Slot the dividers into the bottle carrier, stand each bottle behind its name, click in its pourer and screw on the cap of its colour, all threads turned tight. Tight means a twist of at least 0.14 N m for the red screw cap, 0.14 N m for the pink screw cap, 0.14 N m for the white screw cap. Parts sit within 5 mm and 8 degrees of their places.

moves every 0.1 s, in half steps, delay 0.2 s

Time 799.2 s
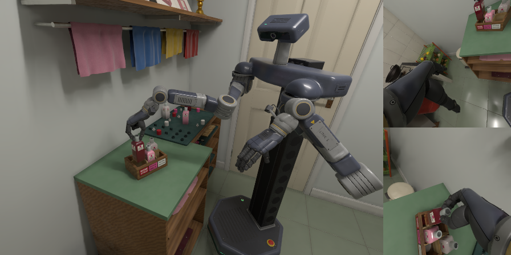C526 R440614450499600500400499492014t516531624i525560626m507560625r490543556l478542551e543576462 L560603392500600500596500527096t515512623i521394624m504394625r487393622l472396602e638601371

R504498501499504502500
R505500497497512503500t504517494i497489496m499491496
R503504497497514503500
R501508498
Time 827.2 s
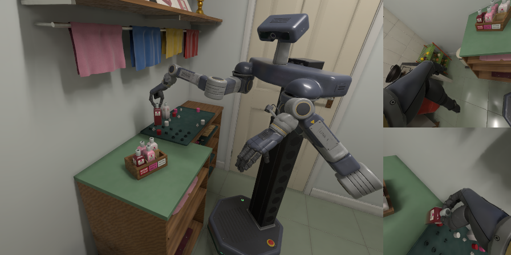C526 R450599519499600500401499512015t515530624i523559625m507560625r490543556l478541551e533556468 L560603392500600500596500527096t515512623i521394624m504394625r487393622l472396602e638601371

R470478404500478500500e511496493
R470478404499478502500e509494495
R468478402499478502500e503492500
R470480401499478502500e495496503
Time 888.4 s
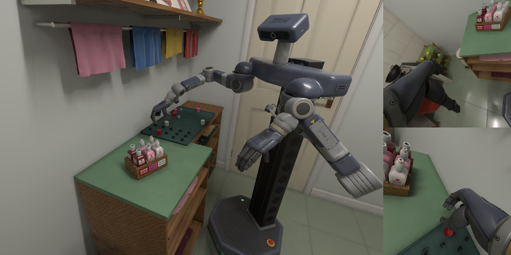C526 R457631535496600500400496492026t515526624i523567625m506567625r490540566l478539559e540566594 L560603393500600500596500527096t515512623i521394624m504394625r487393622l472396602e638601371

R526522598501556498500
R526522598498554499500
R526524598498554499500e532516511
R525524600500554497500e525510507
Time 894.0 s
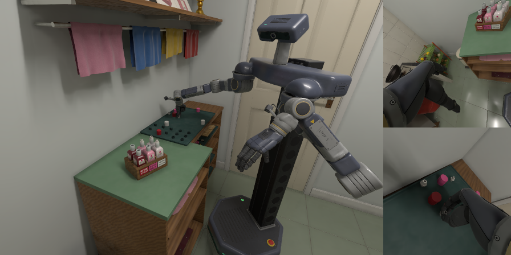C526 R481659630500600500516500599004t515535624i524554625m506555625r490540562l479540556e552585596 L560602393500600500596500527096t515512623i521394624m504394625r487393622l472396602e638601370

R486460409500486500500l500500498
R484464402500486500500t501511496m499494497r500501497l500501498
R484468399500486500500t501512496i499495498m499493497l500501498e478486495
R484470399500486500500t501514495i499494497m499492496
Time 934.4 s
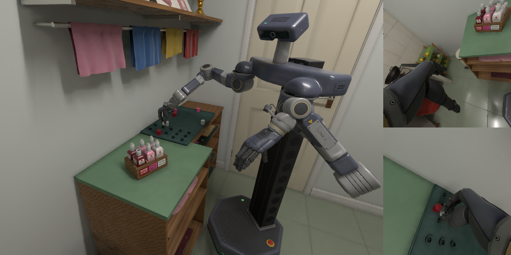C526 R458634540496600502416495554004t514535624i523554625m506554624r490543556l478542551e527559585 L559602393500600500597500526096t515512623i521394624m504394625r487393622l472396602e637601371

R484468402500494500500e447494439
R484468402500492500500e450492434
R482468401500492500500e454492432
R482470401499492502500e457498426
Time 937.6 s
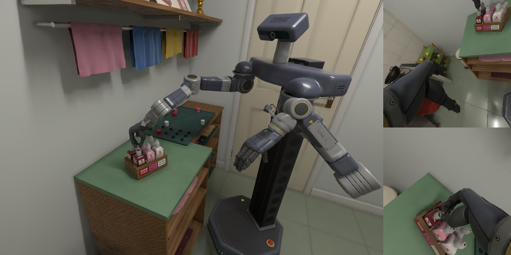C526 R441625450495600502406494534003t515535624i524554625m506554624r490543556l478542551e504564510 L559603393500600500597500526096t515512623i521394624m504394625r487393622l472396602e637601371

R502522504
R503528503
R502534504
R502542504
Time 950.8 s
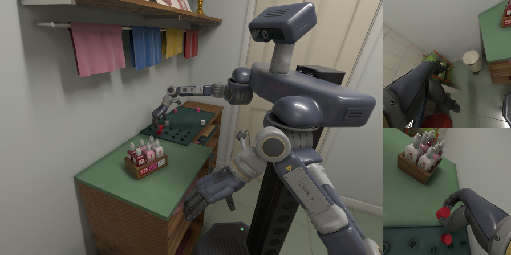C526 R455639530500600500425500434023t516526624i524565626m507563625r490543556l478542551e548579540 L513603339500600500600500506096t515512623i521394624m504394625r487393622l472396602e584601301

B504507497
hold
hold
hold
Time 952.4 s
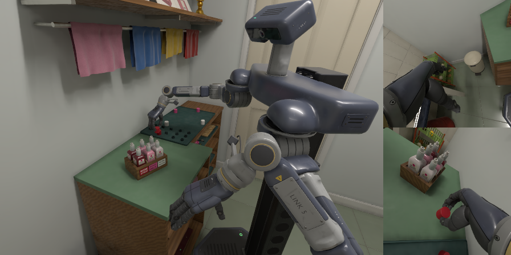C526 R450634516500600500438500421023t515526624i524565626m507564625r490543556l478542551e538577534 L508602335500600500600500504096t515512623i521394624m504394625r487393622l472396602e580601296

R470456409500448500500
R470456409500446500500
R470458409500446500500
R470458409500448500500e408476441
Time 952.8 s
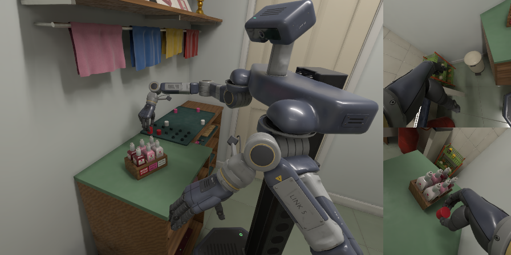C526 R443625496500600500475500403023t515526624i524565626m507564625r490543556l478542551e520572528 L508603335500600500600500504096t515512623i521394624m504394625r487393622l472396602e580601296

R470460409500448500500e412472431
R470466409500448500500e412472418
R470478409500448500500
R473492416500452500500
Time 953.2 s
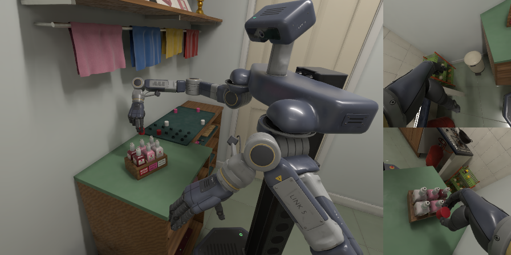C526 R436616476500600500515500401023t515526624i524565626m507564625r490543556l478542551e500566513 L508603335500600500600500504096t515512623i521394624m504394625r487393622l472396602e580601296

R481514441500466500500
R491530470502482501500
R500522490
R503508500499498502500
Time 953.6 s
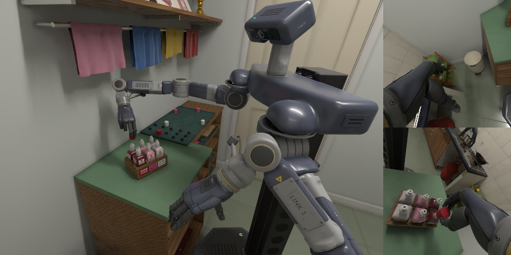C526 R430617461501600500545500410023t515526624i524565626m507564625r490543556l478542551e489567496 L508603335500600500600500504096t515512623i521394624m504394625r487393622l472396602e580601296

hold
hold
hold
Rt503525492i498485494
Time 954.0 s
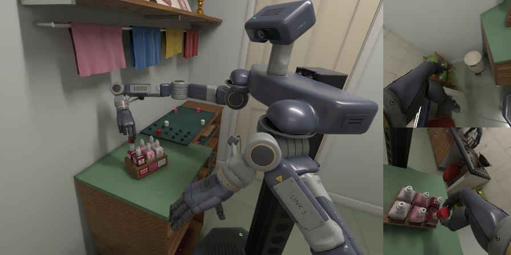C526 R430619460500600500546500411023t515526624i524565626m507564625r490543556l478542551e489567496 L509603335500600500600500504096t515512623i521394624m504394625r487393622l472396602e580601296

hold
R503498503
hold
hold
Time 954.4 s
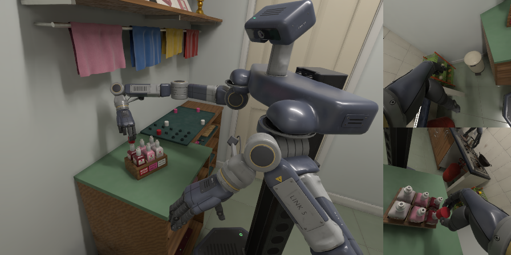C526 R430619460500600500546500411023t515526624i524564625m507564625r490543556l478542551e489567496 L508603335500600500600500504096t515512623i521394624m504394625r487393622l472396602e580601296

hold
R501504498
R501510498
R501514498
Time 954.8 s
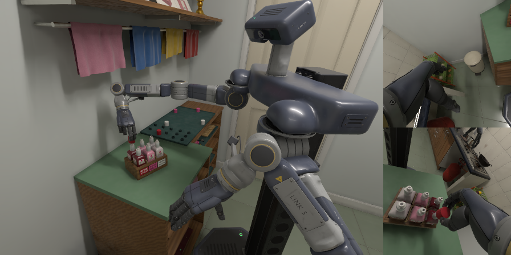C526 R430619460500600500546500411023t515525624i525564625m507564625r490543556l478542551e489567496 L508603335500600500600500504096t515512623i521394624m504394625r487393622l472396602e580601296

R503514500
R503514500
R503514500
R503514500t504526492i497485495m499490496
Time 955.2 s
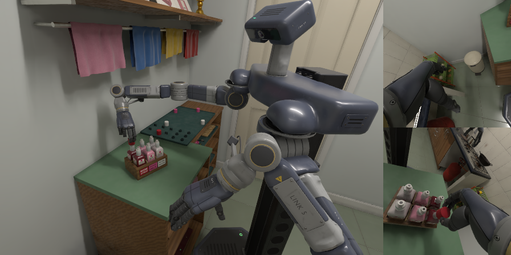C526 R430623460500600500546500411023t515525624i525564625m507564625r490543556l478542551e489569495 L508603335500600500600500504096t515512623i521394624m504394625r487393622l472396602e580601296

R503512500
R502510501
R502508501
R504504501
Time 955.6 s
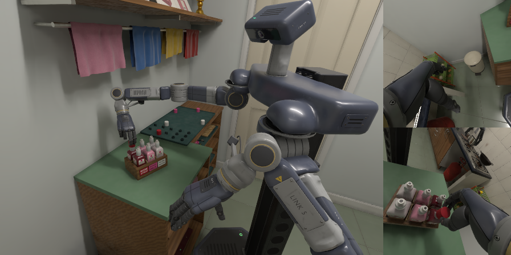C526 R430625460500600500546500411023t516526624i524564625m506563625r490543556l478542551e489571495 L508603335500600500600500504096t515512623i521394624m504394625r487393622l472396602e580601296

R504502501
hold
hold
R500502503501542498500e528500548
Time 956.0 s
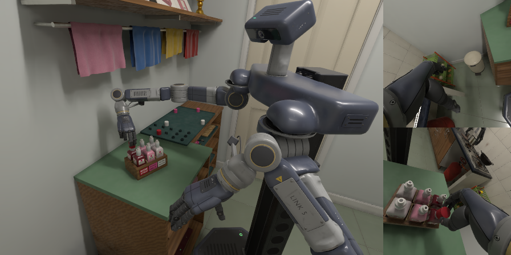C526 R430626460500600500546500411023t516526624i524564625m506563625r490543556l478542551e489571495 L509603335500600500600500504096t515512623i521394624m504394625r487393622l472396602e580601296

R500502503501584498500
R505502504500602500500e577510606
R505502504499604502500
R503502503499598502500e569490571
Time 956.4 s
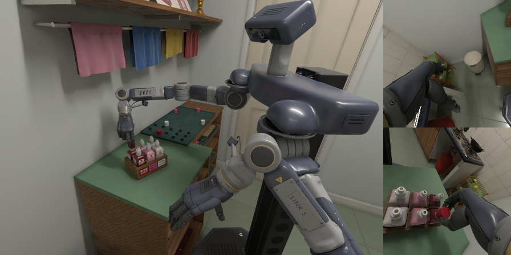C526 R430626460501600501508501400023t516526624i524564625m506563625r490543556l478542551e499572510 L509603335500600500600500504096t515512623i521394624m504394625r487393622l472396602e580601296

R503502500499592502500e549460550
R503502500499584502500e532436534
R503500500499572502500
R504502501500564500500
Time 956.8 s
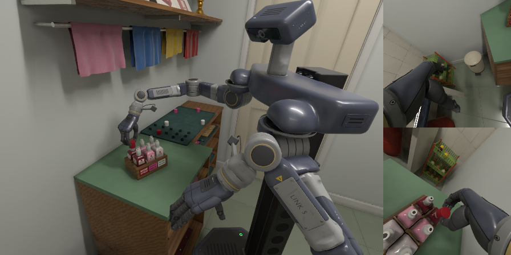C526 R430626460500600501440501420023t516526624i524564625m506564625r490543556l478542551e510564522 L509603335500600500600500504096t515512623i521394624m504394625r487393622l472396602e580601296

R506502499500560500500e491422482
R504502498500558500500e488438480
R504502498500560500500e484468479
R503502500500560500500
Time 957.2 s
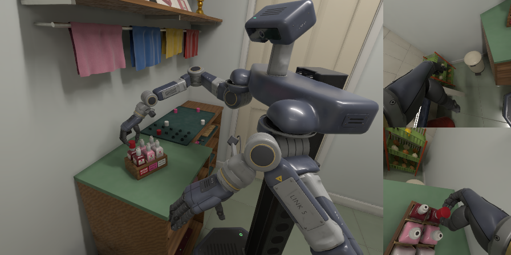C526 R430626460500600501410500456023t516526624i524564625m506564625r490543556l478542551e509549520 L509603335500600500600500504096t515512623i521394624m504394625r487393622l472396602e580601296

R502502501500568500500
R502502501500580500500
R503502500500590500500e450500447
R501502498500598500500
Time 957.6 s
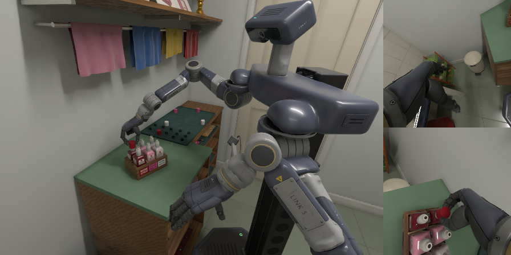C526 R430626460500600500401500512023t515526624i524564625m506564625r490543556l478542551e504547514 L509603335500600500600500504096t515512623i521394624m504394625r487393622l472396602e580601296

R501502498501604498500e439512423
R501502498501606498500
R501502498503606500500e448528414
R503502500501606498500
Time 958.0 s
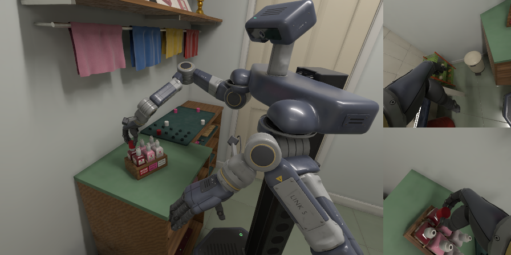C526 R430627460500600499437501578023t515525624i524564625m506564625r490543556l478542551e492549499 L509603335500600500600500504096t515512623i521394624m504394625r487393622l472396602e580601296

R503502500501606498500e464538420
R503502500501606498500
R503502500500604500500
R503502500498600499500e483542425
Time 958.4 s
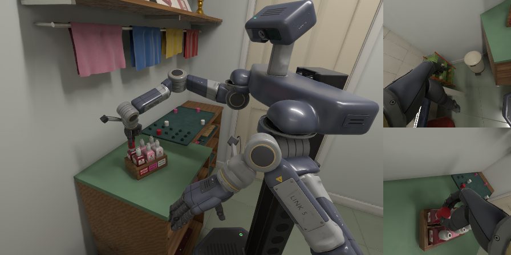C526 R430627460499600500501500600023t515526624i524564625m506564625r490543556l478542551e484557482 L509603335500600500600500504096t515512623i521394624m504394625r487393622l472396602e580601296

R504502501498590499500
R504502501498556499500
R503502500498520499500
hold
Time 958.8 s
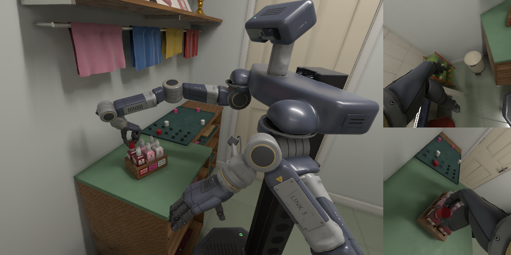C526 R430627460500600501566500575023t515526624i524564625m506564625r490543556l478542551e481564469 L508603335500600500600500504096t515512623i521394624m504394625r487393622l472396602e580601296

R503502503
Rt503520494i498488496m500492497
Rt501507499i499496499m500497499
Rt500499500i500501500m500501500
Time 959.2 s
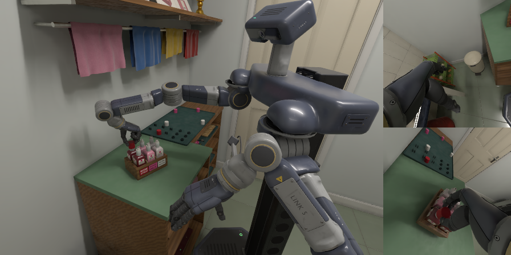C526 R430627460500600500567500574023t515526624i524564625m506564625r490543556l478542551e481564469 L509603335500600500600500504096t515512623i521394624m504394625r487393622l472396602e580601296

Rt500498500i500502500m500502500
Rt500497500i500503500m500503500
Rt500496500i500504500m500504500
Rt500495500i500507500m500509500r500498503l500499504
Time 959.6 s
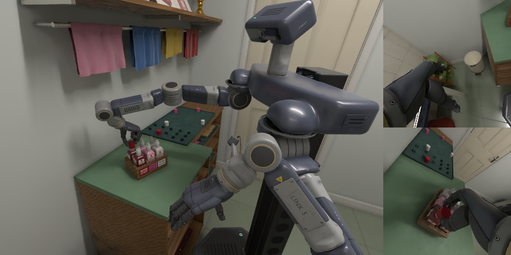C526 R430627460500600500567500574028t515523624i524566625m506566625r490543556l478542551e481564469 L509603335500600500600500504096t515512623i521394624m504394625r487393622l472396602e580601296

Rt500497500m500509500r500497504l500499503
Rt500499500m500507499r500498506l501498506
Rm500501500l500499503
R503498503500494500500m500498500l500500503
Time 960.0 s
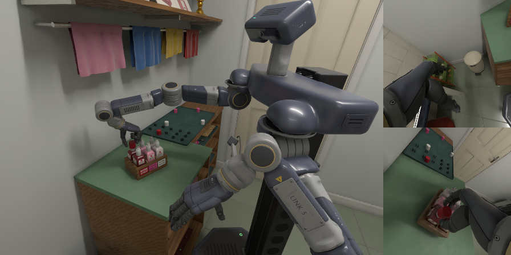C526 R430627460500600500567500574040t514519624i524573625m506575625r490540560l478541554e481564469 L508603335500600500600500504096t515512623i521394624m504394625r487393622l472396602e580601296

R502498501500462500500r500500502l500500502e503478525 Le498502499
R502500501500426500500t501501500r500500502
R503500503500406500500r500500502
R503498503499398502500r500500502l501500501e519458572
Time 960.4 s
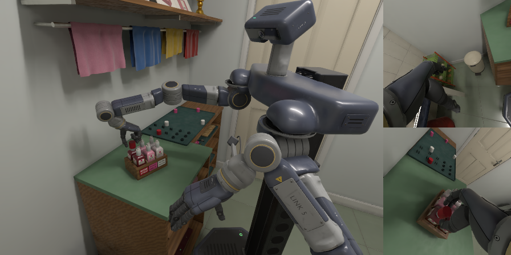C526 R430627460500600500551500586040t515519624i524574625m506574625r490540564l478540558e482560475 L508603335500600500600500504096t515512623i521394624m504394625r487393622l472396602e580601296

R504498501500394500500
R506500499500392500500e530458571
R503500500498392499500
R503498500498394499500e545470578
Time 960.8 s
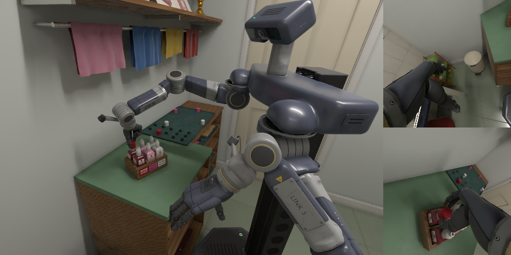C526 R430627460500600500475500597039t515520624i524574625m506574625r490540566l479540559e488551491 L509603335500600500600500504096t515512623i521394624m504394625r487393622l472396602e580601296

R503498500500394500500
R504500501500394500500e558484578
R503500500497400500500
R503498500497410500500e548500555
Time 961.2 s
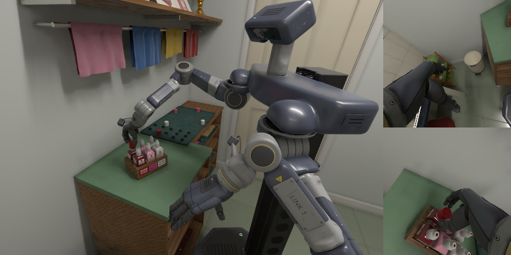C526 R430627460500600501413500548039t515520624i524574625m506574625r490540566l479540559e499546508 L509603335500600500600500504096t515512623i521394624m504394625r487393622l472396602e580601296

R501498498497418500500
R500498500499430502500
R499498502499438502500
R499500502500440500500
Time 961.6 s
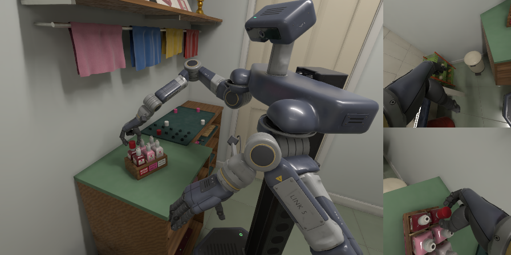C526 R431627460500600500402500478039t515520624i524574625m506574625r490540566l479540559e508547518 L509603335500600500600500504096t515512623i521394624m504394625r487393622l472396602e580601296

R500498500500438500500
R501498498500436500500e510602516
R502498501499432502500e505622504
R502500501500426500500e488610480
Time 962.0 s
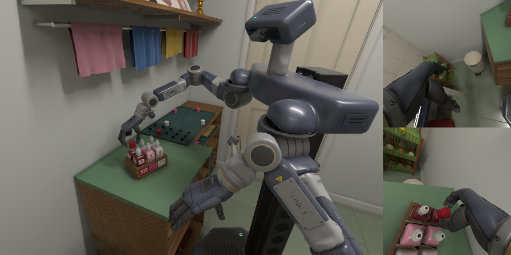C526 R430627460500600500419501442039t515520624i524574625m506574625r490540566l479540559e511561523 L509603335500600500600500504096t515512623i521394624m504394625r487393622l472396602e580601296

R502500501502414501500e466578457
R503502500502400501500
R503500500500394500500
R503500500501394498500e417474405
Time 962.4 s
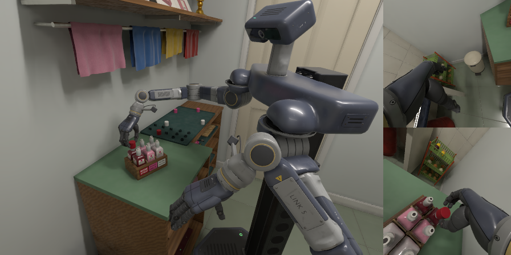C526 R430627460500600500466500406039t515520624i524574625m506574625r490540566l479540559e504579515 L509602335500600500600500504096t515512623i521394624m504394625r487393622l472396602e580601296

R503498500503402500500e424460397
R502496501502412501500
R502496501502440501500
R503496500502474501500
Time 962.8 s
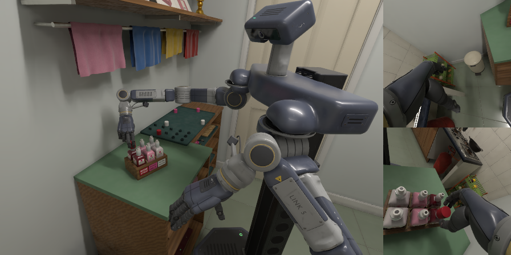C526 R430627460500600500541500409039t515520624i524574625m506574625r490540566l479540559e488573493 L508603335500600500600500504096t515512623i521394624m504394625r487393622l472396602e580601296

hold
hold
hold
hold
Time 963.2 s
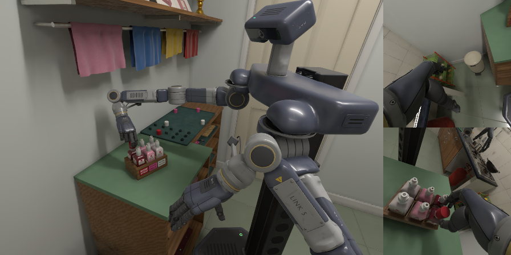C526 R430627460500600500557500418039t515520624i524574625m506574625r490540566l479540559e486572489 L509603335500600500600500504096t515512623i521394624m504394625r487393622l472396602e580601296

R505498504
R506496505
R506496505
hold
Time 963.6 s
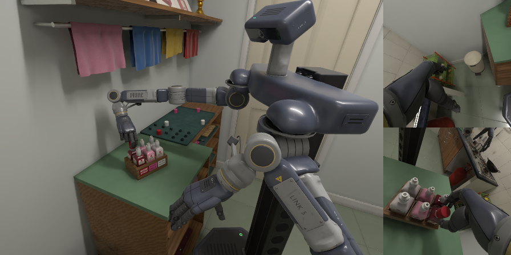C526 R430627460500600500557500418039t515520624i524574625m506574625r490540566l479540559e487572489 L508603335500600500600500504096t515512623i521394624m504394625r487393622l472396602e580601296

hold
hold
Rt500505500i500495500m500495500
hold
